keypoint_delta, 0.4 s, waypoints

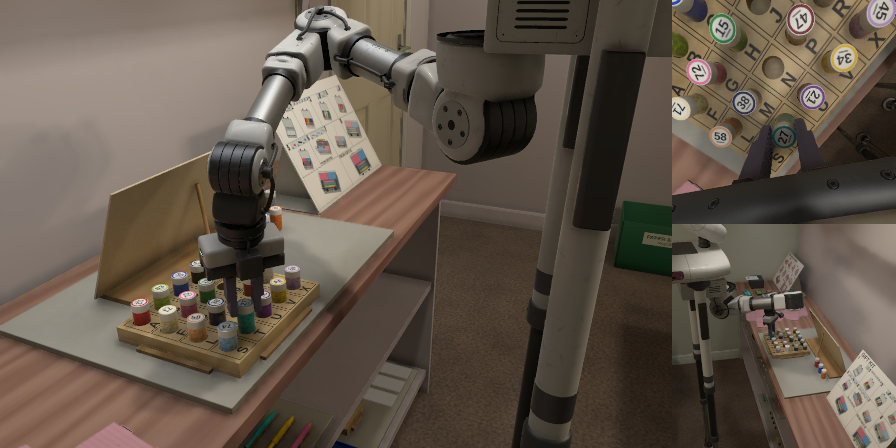R -141 444 737, -6 99 14, 91 -1 42, 25. Base. Camera 525, 0 39 92, 100 1 0

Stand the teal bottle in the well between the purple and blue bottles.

R500509500507500503493500497 B500500500
